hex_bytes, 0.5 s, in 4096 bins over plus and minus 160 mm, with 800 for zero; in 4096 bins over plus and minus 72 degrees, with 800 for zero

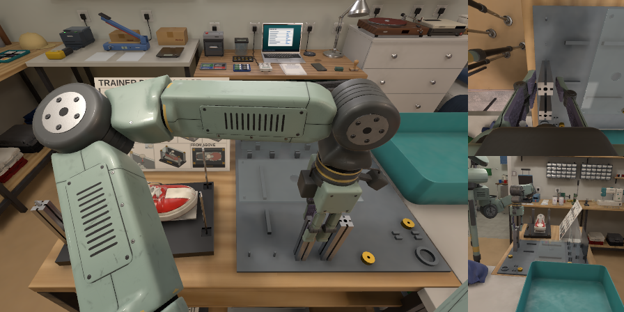R 156 388 239, 1 100 0, -1 0 100, 36. Base. Head -29 41. Camera 536, 0 66 75, 100 0 0

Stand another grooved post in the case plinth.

8017FDA2D800800800B3B800800800800800
